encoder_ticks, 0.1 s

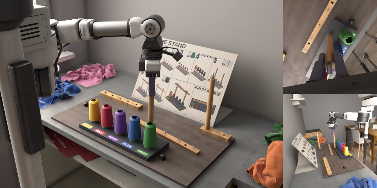R joints -53 90 82 120 86 97 163, 654 -51 218, 0 0 -100, -77 -64 0, 18. Torso joints 690. Base. Camera -161 -653 687, 71 56 -43, 63 -78 1
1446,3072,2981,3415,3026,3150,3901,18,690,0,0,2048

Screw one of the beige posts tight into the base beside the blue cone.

1446,3067,2988,3419,3033,3145,3904,33,689,0,0,2048
